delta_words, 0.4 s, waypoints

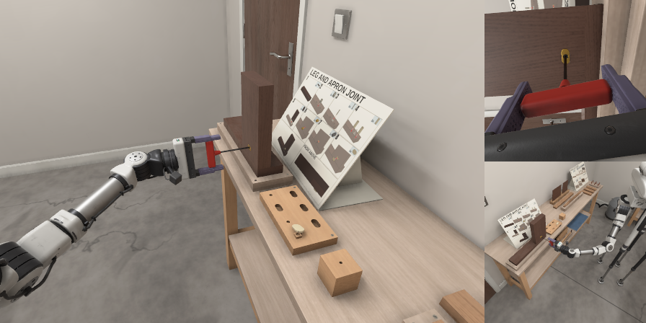R -79 417 744, 95 -1 30, 5 99 -15, 83. Base. Camera 507, -1 52 86, 100 2 0

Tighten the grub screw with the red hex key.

R left 1 away 1 tipnear 50 tipright 16 close 13
